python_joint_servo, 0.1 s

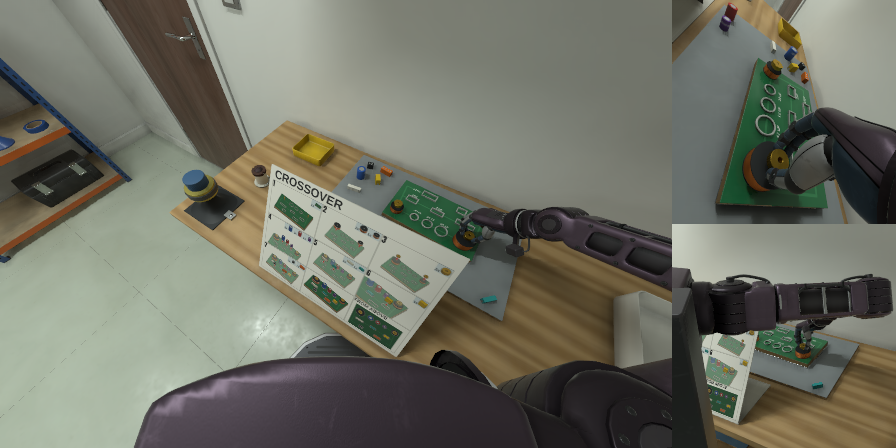R joints 80 84 -111 101 99 -24 -24, 422 -365 73, 0 -1 -100, 86 50 -1, 19, tips 13 23 104, 20 54 105, 5 54 105, -8 36 47, -18 35 43. Torso joints 697. Base. Camera 119 -2 605, 54 0 -84, 0 -100 0
arm.servo_j([1.391, 1.470, -1.939, 1.757, 1.721, -0.422, -0.425])
arm.gripper.move(0.019)
arm.move_thumb(0.013, 0.023, 0.104)
arm.move_index(0.020, 0.054, 0.105)
arm.move_middle(0.005, 0.054, 0.105)
arm.move_ring(-0.008, 0.036, 0.047)
arm.move_little(-0.018, 0.035, 0.043)
torso.move(0.697)
base.move(0.000, 0.000, 0.000)

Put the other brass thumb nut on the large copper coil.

arm.servo_j([1.377, 1.496, -1.945, 1.866, 1.130, -0.409, 0.353])
arm.gripper.move(0.004)
arm.move_thumb(0.014, 0.038, 0.100)
arm.move_index(0.019, 0.046, 0.103)
arm.move_middle(0.005, 0.045, 0.101)
arm.move_little(-0.018, 0.034, 0.043)
